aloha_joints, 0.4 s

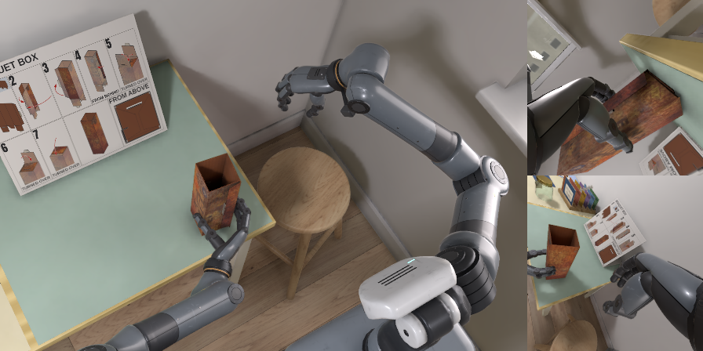R joints 37 61 -16 116 74 -81 7, 579 -216 342, 0 -1 -100, 78 63 0, 40, tips 17 18 124, 26 75 124, 6 75 124, -15 76 121. L joints 44 48 -90 113 112 46 -149, 522 -5 105, 100 -10 1, 10 100 2, 79, tips 16 5 124, 28 -90 126, 6 -90 125, -16 -90 121. Torso joints 763. Base. Camera 35 371 1482, 33 -33 -88, -50 -85 13
[0.764, 0.842, -1.575, 1.977, 1.963, 0.811, -2.606, 0.83, 0.016, 0.005, 0.124, 0.028, -0.090, 0.126, 0.006, -0.090, 0.125, -0.016, -0.090, 0.121, 0.644, 1.057, -0.282, 2.019, 1.293, -1.418, 0.118, 0.42, 0.017, 0.018, 0.124, 0.026, 0.075, 0.124, 0.006, 0.075, 0.124, -0.015, 0.076, 0.121, 0.763, 0.000, 0.000, 0.000]

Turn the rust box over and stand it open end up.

[0.763, 0.842, -1.575, 1.977, 1.962, 0.811, -2.605, 1.00, 0.017, 0.013, 0.122, 0.029, -0.102, 0.125, 0.006, -0.103, 0.124, -0.018, -0.102, 0.122, 0.645, 1.056, -0.282, 2.018, 1.293, -1.418, 0.118, 0.42, 0.017, 0.018, 0.124, 0.026, 0.075, 0.124, 0.006, 0.075, 0.125, -0.015, 0.075, 0.121, 0.763, 0.000, 0.000, 0.000]
